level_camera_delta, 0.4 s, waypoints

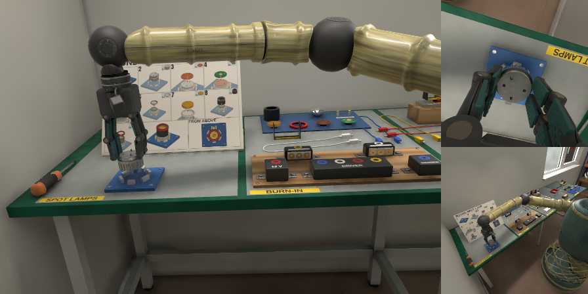R -236 277 757, 0 100 0, -100 0 7, 48. Base. Camera 367, -3 35 93, 100 7 0

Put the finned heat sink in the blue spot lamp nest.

R501510510500500500494 B500500500
